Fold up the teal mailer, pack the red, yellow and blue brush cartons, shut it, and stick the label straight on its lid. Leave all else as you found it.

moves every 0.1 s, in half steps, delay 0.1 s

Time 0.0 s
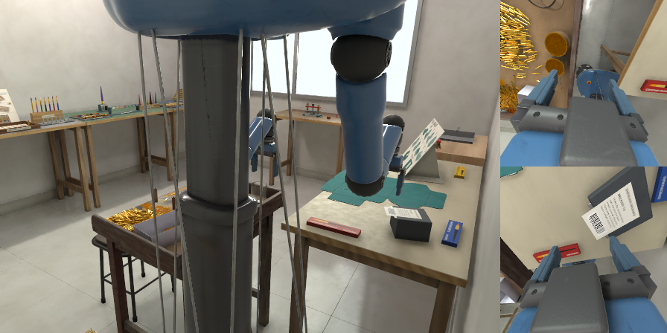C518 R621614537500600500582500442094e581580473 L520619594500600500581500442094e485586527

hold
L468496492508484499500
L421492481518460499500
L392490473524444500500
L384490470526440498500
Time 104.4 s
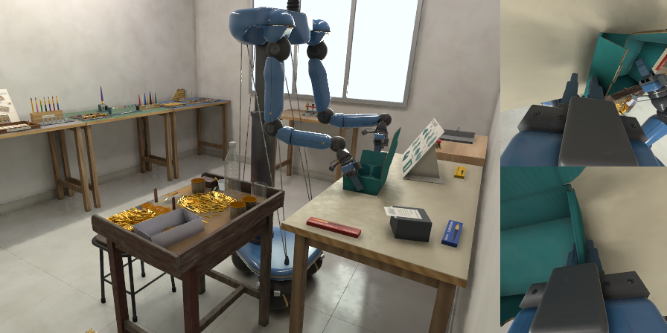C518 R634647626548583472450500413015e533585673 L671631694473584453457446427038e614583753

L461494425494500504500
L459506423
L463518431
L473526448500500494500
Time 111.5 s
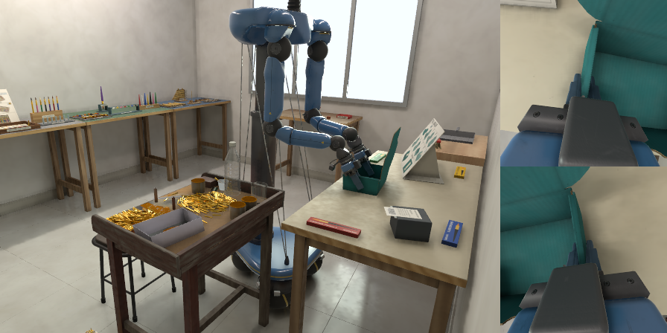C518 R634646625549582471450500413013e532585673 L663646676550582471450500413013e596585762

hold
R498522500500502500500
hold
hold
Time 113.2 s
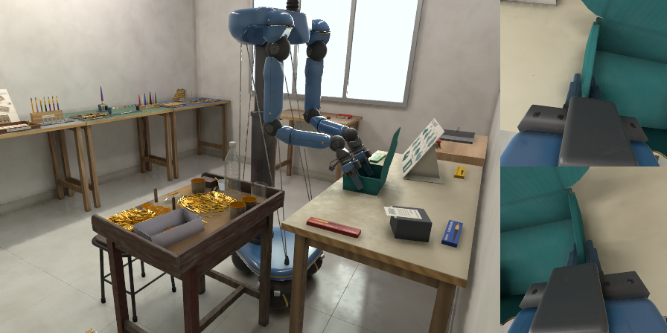C518 R634646626550582471450500413013e533585673 L663647677548583472450500414014e596585761

hold
hold
hold
hold
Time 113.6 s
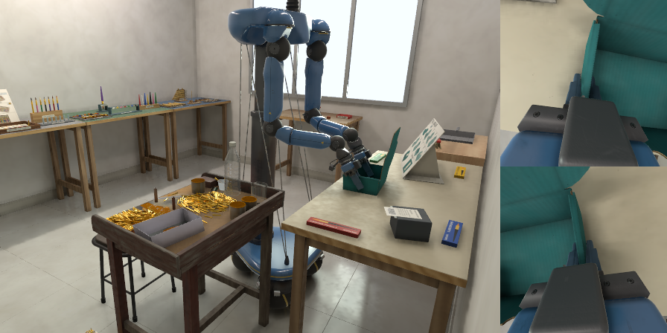C518 R634646626550582471450500413013e533585673 L663647677548583472450500414013e596585761

hold
hold
hold
hold
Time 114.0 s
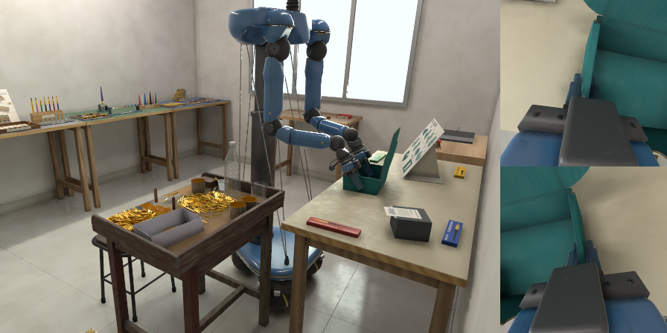C518 R634646626550582471450500413013e533585673 L663647677548583472450500414013e596585761

L508534503
hold
hold
L508524503496500494505
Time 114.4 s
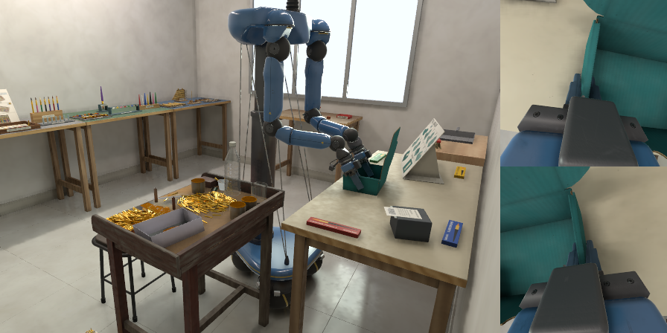C518 R634646626550582471450500413013e533585673 L663647677548583472450500414013e596585761

L508514503
L508512503
hold
R498522500
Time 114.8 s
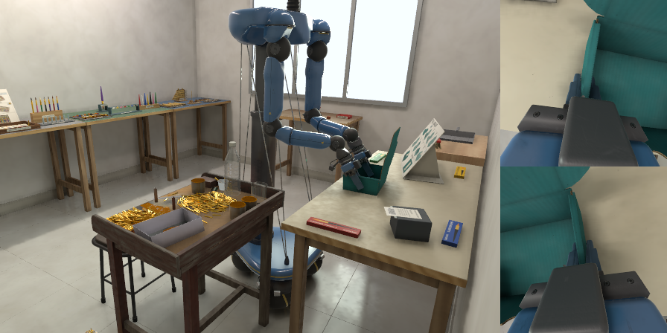C518 R634646626550582471450500413013e532585673 L663647677548583472450500413013e596585761

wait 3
R498512498502500500508 L508512503496500494508
R496502498
R496502496
R496506496
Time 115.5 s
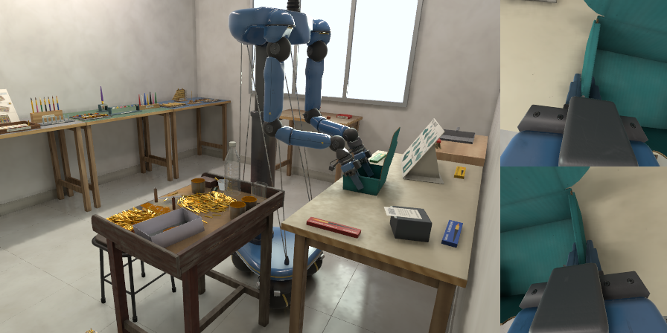C518 R634646626550582471450500413013e532585673 L663647677548583472450500414013e596586762

R496512496 L508512505498500494500
R496518496
R496524496
R496528496
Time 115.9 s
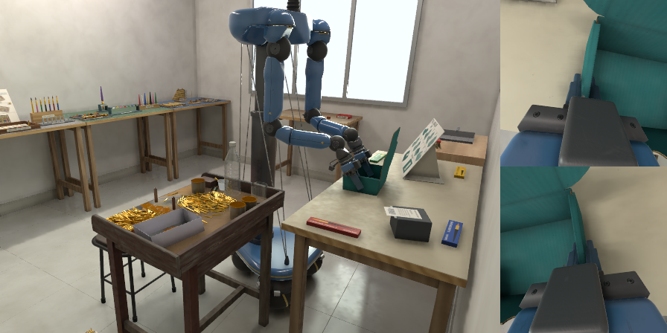C518 R634646626550582471450500413013e532585673 L663647677548583472450500414013e596585761

R496532496500500502508
R496536496
R496536496
R496538494
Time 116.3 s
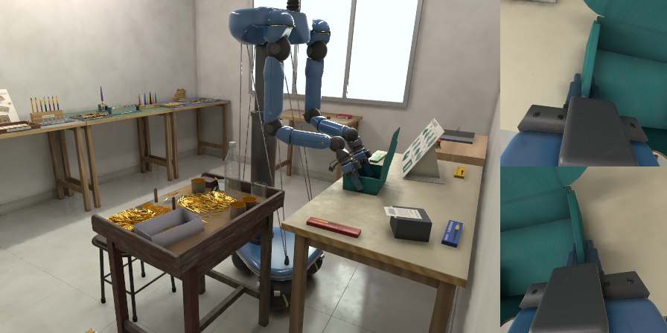C518 R634647626549582472450500414014e533585673 L663647677548583472450500414013e596585761

hold
hold
R498534494
hold
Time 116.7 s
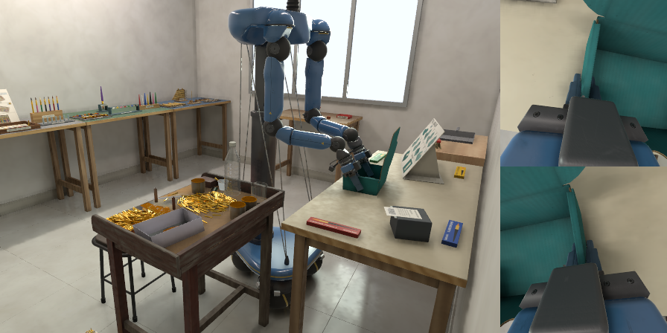C518 R633647626548583472450500414014e533585672 L663647677548583472450500414013e596585761

hold
hold
hold
hold
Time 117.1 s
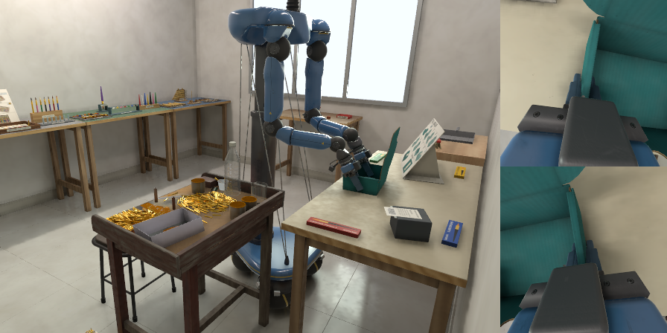C518 R633647626548583472450500414014e533585672 L663647677548583472450500414013e596585761

hold
hold
hold
R498530494498500498512 L508512503498500494512
R498520496 L506512500
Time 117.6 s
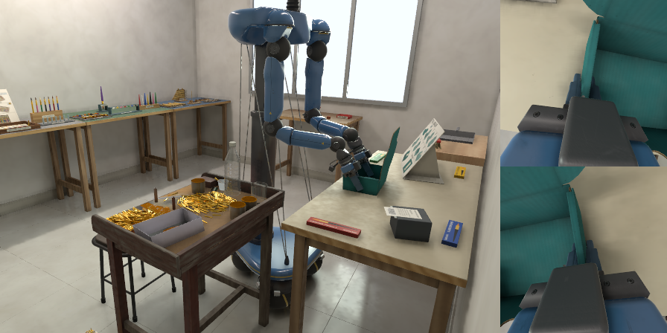C518 R633647626548583472450500414014e533585672 L663647677548583472450500414013e596585761

R500508496 L506510500
R502498498498500496500 L506502498
R502490500 L504494498
R502492500 L504494498
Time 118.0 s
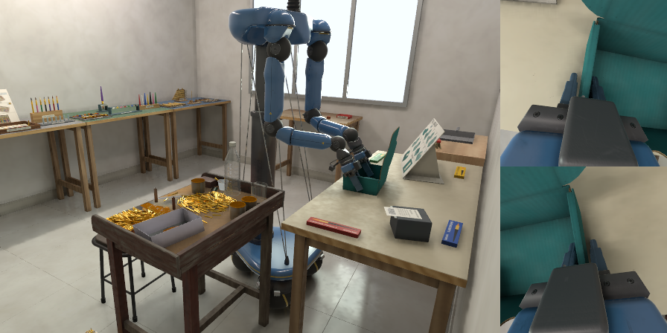C518 R633646626548583472450500414026e532586673 L663647677549583472450501414025e596586762

hold
hold
hold
hold
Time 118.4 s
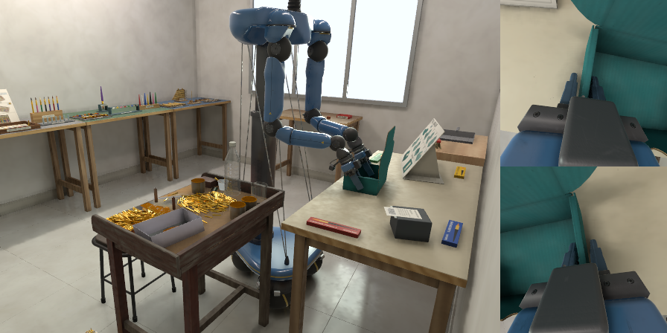C518 R634645626549582471450500414026e532585673 L663646676550582472450501414025e596585762

hold
hold
R500504500
hold
hold
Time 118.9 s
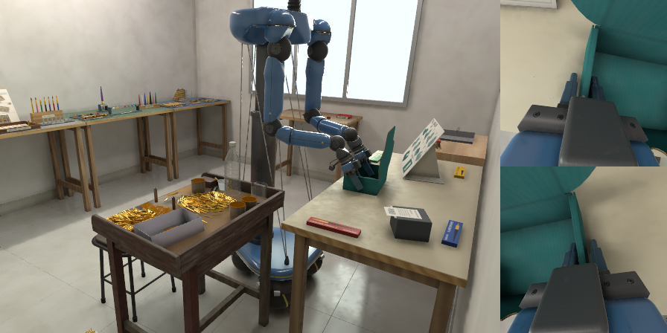C518 R634646626549582471450500414026e532585673 L663646676550582472450501414025e596585762

hold
R494480502504500506514 L494480502502500506514
R488458505505500510500 L490458505505502510500
R485444507509500515500 L487446507509502515500
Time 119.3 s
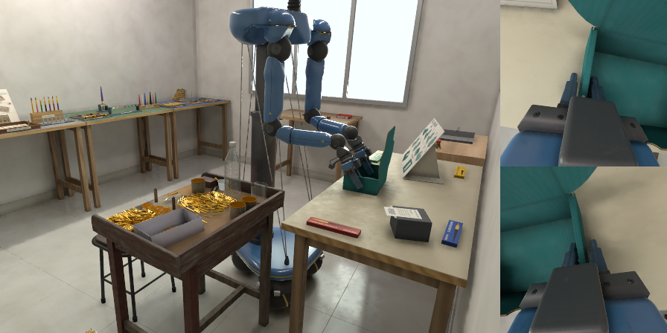C518 R632641626546585473450500414026e532585673 L662641677547584473449500414025e595585762

R485442509511502519500 L485442509511500519500
R487440507511502521500 L485440507511500521500
R489448507511500519500 L490448505511500519500
R496470504507500511500 L494470504507500511500
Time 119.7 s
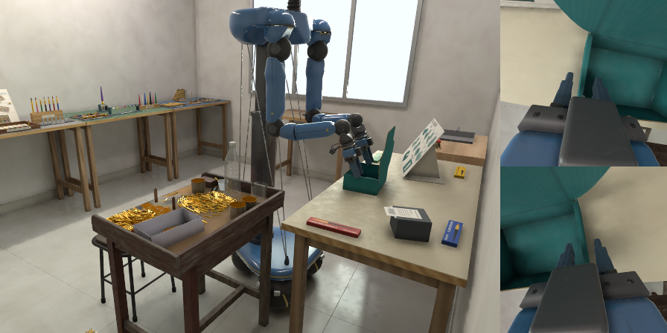C518 R629629628534592480449500414040e537585671 L659629679534592480449500414039e598585758

L498490500504500504500
R500498500
hold
hold
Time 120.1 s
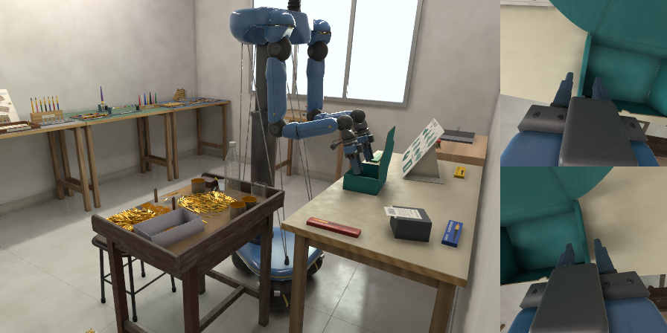C518 R629627628532593481449500414040e538585671 L659628679532593481449500414039e599585757

hold
hold
R502500500
hold
hold
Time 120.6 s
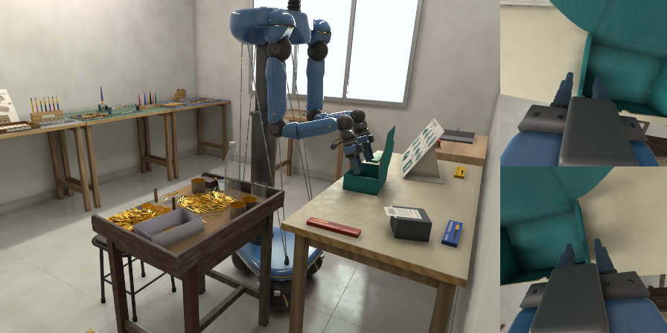C518 R629628628532593481449500414040e538585670 L659628679532593481449500414039e599585757

hold
R475502454502500504518
R452506411504500506500
R443508394506500506500
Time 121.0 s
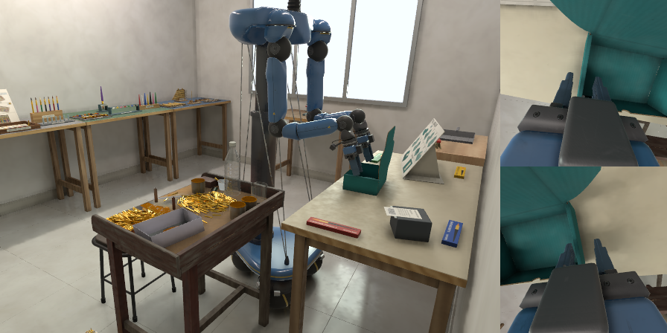C518 R624628618530594482449500414040e539585670 L659628679532593481449500414039e599585757

R441508394506498506500
R441508394506500506500
R443508396504500506500
R443506396504500506500
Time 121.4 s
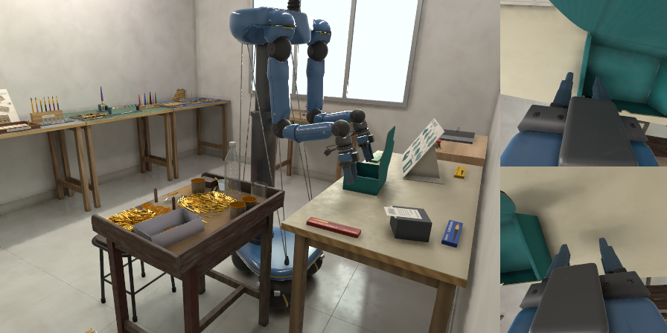C518 R612630595526596487450502414058e544585663 L659628679532593481449500414039e599585757

R443506394504500506500
R443506394504500506500
R443508394504500506500
R443510396504502506500
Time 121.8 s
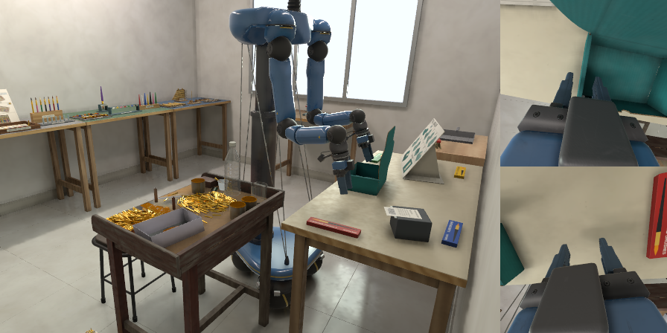C518 R599632572523597490450503413058e548582648 L659628679532593481449500414039e599585757

R443512398504502506500
R443514396
R443518396498500504500
R443522398496500504500
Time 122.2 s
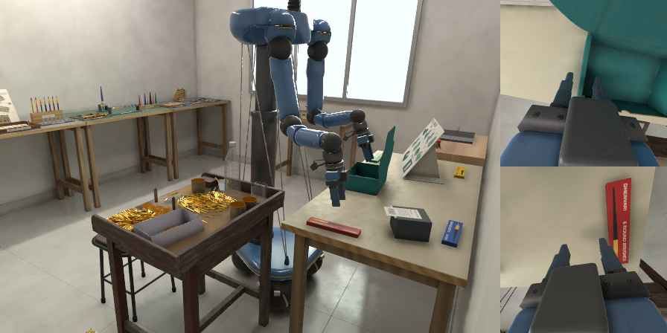C518 R586635549519598492449503414058e550574630 L659628679532593481449500414039e599585757

R446522406496500504500
R468512444
R491504481
hold
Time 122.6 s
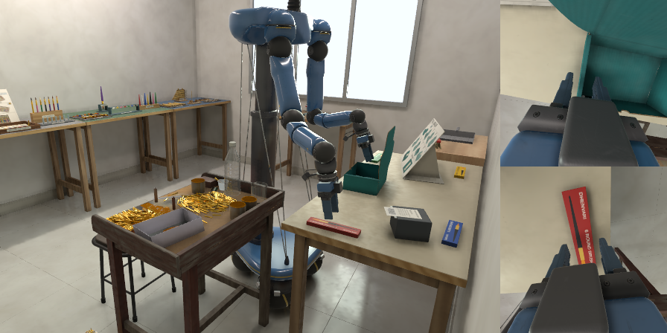C518 R578638536518598491450501414058e549567618 L659628678532593481449501414039e599585757

R502496502
R502504502
R506532498498502500500
R508558495
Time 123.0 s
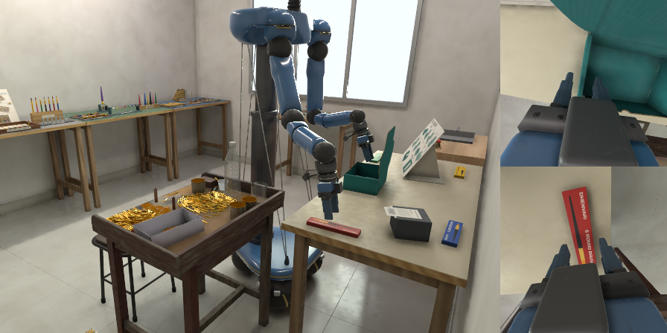C518 R579641536518598490449500414058e550567618 L659628679532593481449500414039e599585757

R506554496
R504536500
R502516500
R500504502
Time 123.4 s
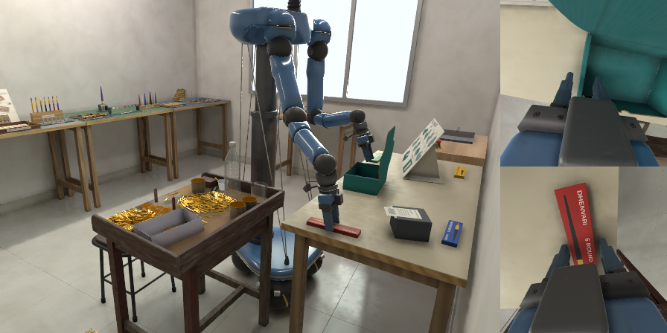C518 R580650535518598489449500414058e551564614 L659628679532593481449501414039e599585757

hold
R500500500500502500497
R500500500
hold
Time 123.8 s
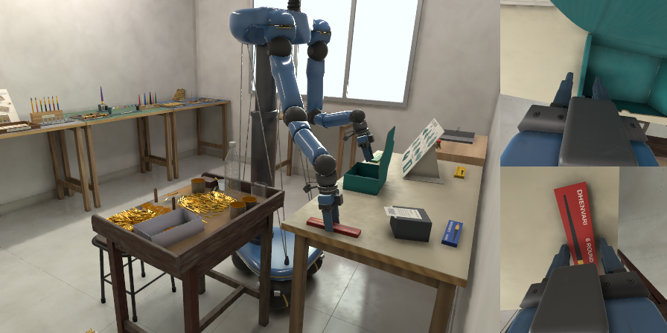C518 R580650535518598489448500415058e551564614 L659628679532593481449500414039e599585757

hold
hold
R500498500500500500497
hold
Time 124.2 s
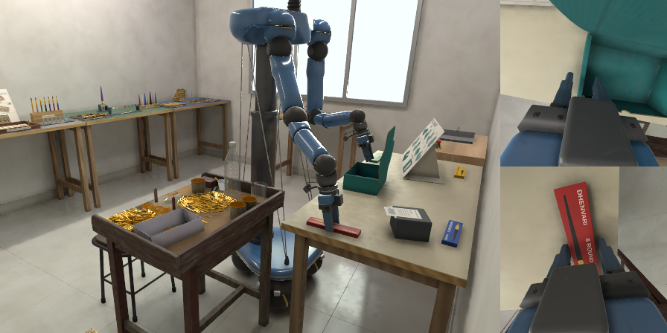C518 R580650536518598489448500415052e551564614 L659628679532593481449500414039e599585757

R500500500500500500497
hold
R500500500500500500497
hold
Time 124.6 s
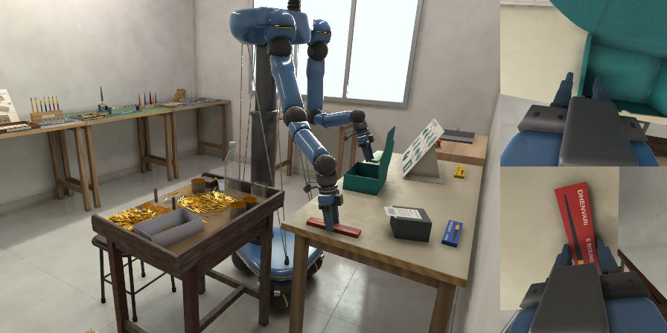C518 R580650535518598489448500415046e551564614 L659628679532593481449500414039e599585757

R498498500500500500497
hold
hold
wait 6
R507460515502498502500
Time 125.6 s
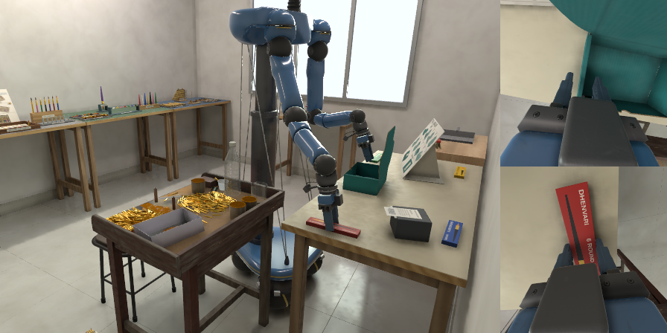C518 R580650535518598489448500415045e551564614 L659628679532593481449500414039e599585757

R516420529504494502500
R528420554506490502500
R541444581508488503500
R551466600508482503500
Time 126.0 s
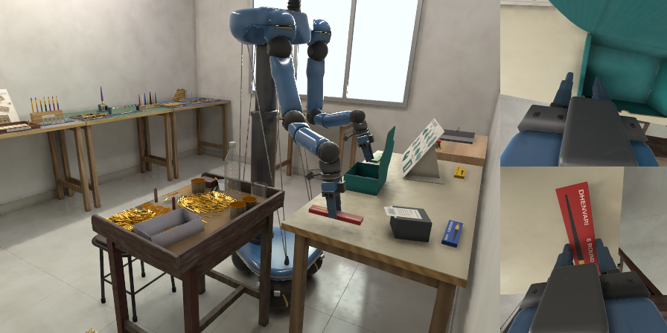C518 R585636544517598493453502412045e551572626 L659628679532593481449501414039e599585757

R555478604506478502500
R557484606506464500500
R555486606504446498500
R555486606504436498500
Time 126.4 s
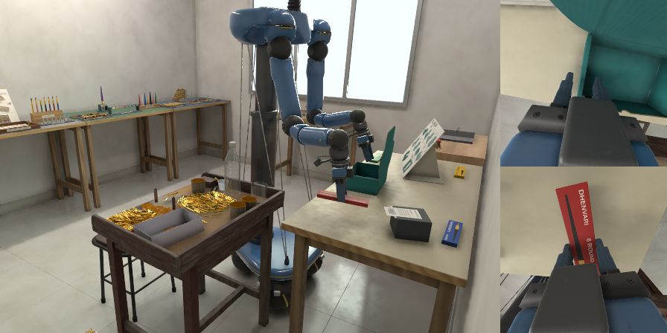C518 R597631567516599501474505404045e552578640 L659628679532593481449501414039e599585757

R555486608504432498500
R557484606504432498500
R557484606502436498500
R557486606502444498500
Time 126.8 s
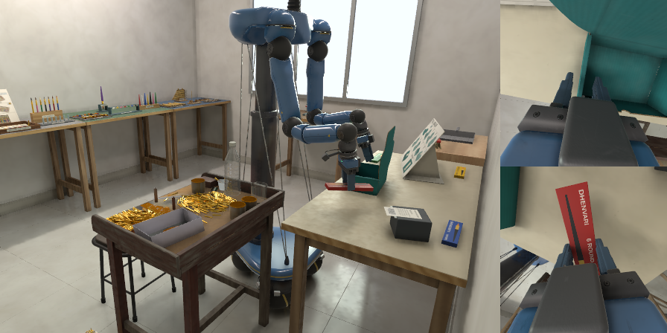C518 R609628589514598510524507403045e554581649 L659628679532593481449501414039e599585757

R555488606504450498500
R557492604502454498500
R559494602502458498500
R559498604502462498500
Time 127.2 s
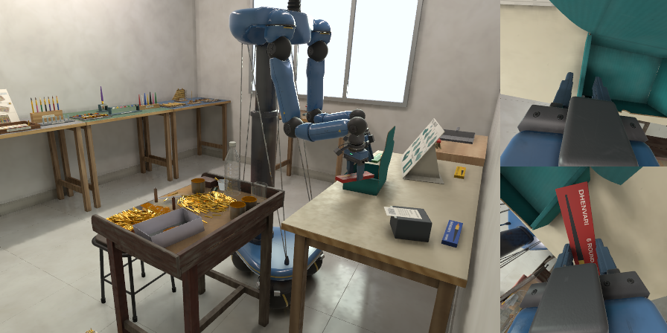C518 R622626612510598515558507418045e556582655 L659628679532593481449501414039e599585757

R561500602500462496500
R561502602498462494500
R563504601499460492500
R563504601499468492500
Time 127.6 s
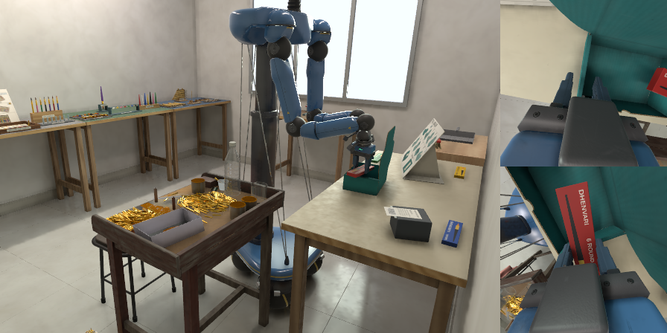C518 R635626635508598517579504439045e560581660 L659628679532593481449501414039e599585757

R561504600498482494500
R543502571500492494500
R518500529
hold
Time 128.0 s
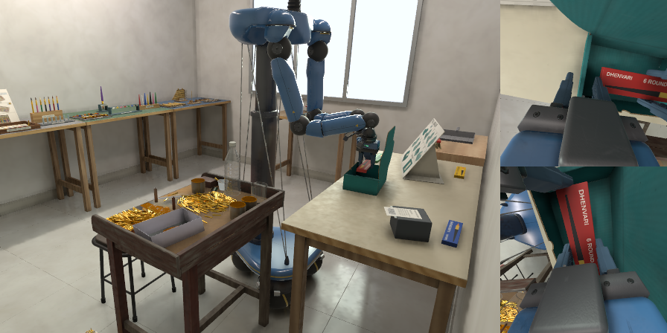C518 R645627652509598517586501449045e564581663 L659628680533593482449501414038e598585757

hold
R506536506
R509574511502498498500
R507590509
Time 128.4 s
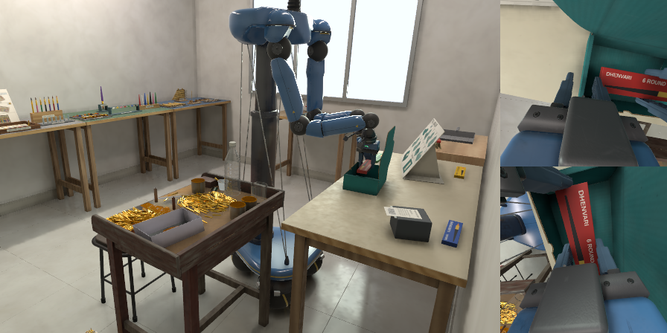C518 R646633652509598518587501450046e564581664 L659628679533593482449502414038e598585757

R504584504
R498562500
R498534498
R498514498
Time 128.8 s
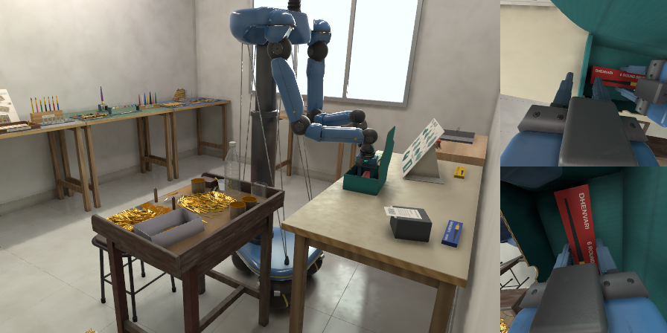C518 R647648654510598518587500451045e564581664 L659628679532593481449501414039e599585757

hold
hold
hold
R500500500502500500513 L509462489490504495518
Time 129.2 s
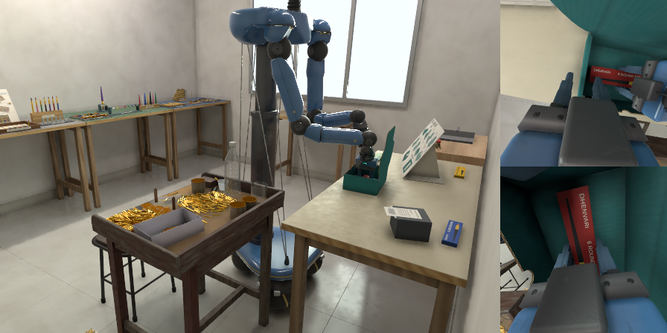C518 R647649653510598518587500450045e564581664 L659628679532593481449500414039e599585757

R500492500500500498500 L516424475481510489500
R500454498495502490500 L518412469477512486500
R498412500489504483500 L518414469477512488500
R494394500487504481500 L518412469477512488500
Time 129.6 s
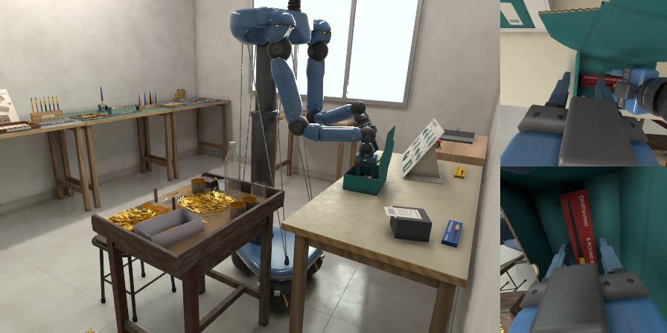C518 R646639653517598514586492449058e559582665 L663610673538585464442492419057e599585757

R490392499485502481500 L518412469477512486500
R486392497485502481500 L520412471477512486500
R484394495485504481500 L518418471479512489500
R480396495487504481500 L511450483486508493500
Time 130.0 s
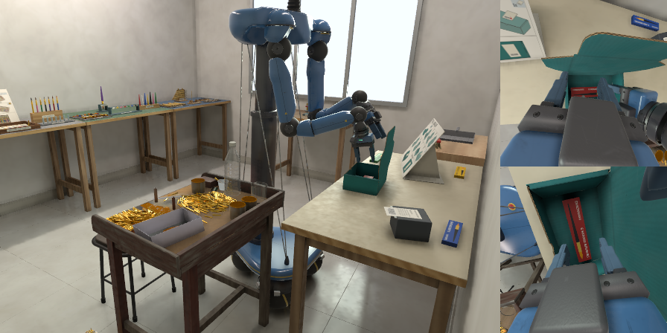C518 R644615652531595502582474449058e551584668 L667591666541574446433484427057e601585754

R476394494487502481500
R474394492485502481500
R476402494485504481500 L498500500
R486440497
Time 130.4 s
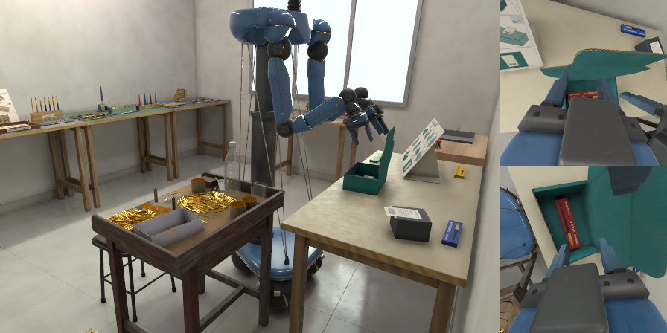C518 R638593651545589492576457451058e546585669 L667589665541572444432483428057e601585754

R496480498
R502498498500500500500
hold
hold
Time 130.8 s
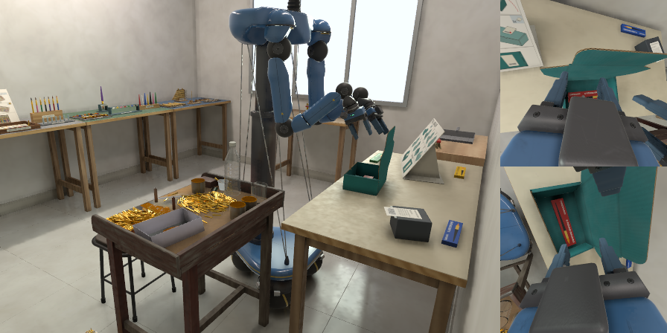C518 R638591651546588491575456451058e547585669 L667589665541572444432483428057e601585754

B499502499
B498506496
B497510494
B496514492
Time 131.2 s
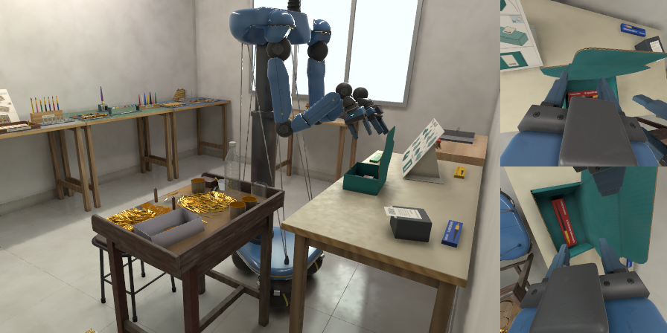C518 R637591652546588490575456450058e547585671 L667589666540572444432484429057e602585756

B494518490
B493522487
B492526485
B491529483
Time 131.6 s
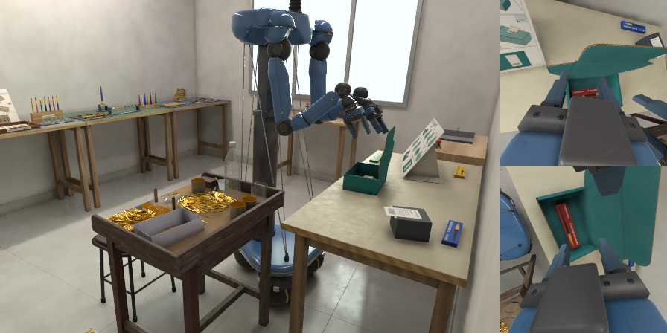C518 R638591658546588489573456447058e548585681 L668589671538572443429483432057e606585763

B490533481
B490536480
B489538478
B488541476
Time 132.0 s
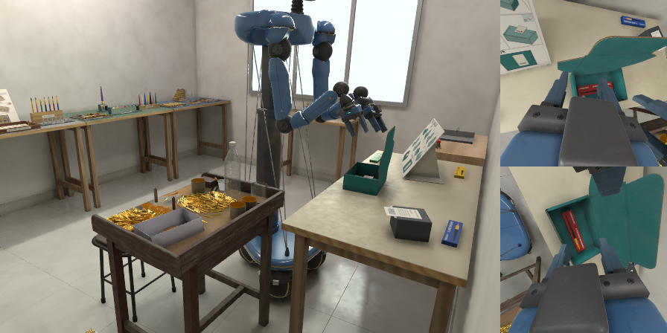C518 R638590668545588486569456443058e550585697 L669589680535572440425483436057e613585775

B487544474
B486546473
B486548473
B486550472
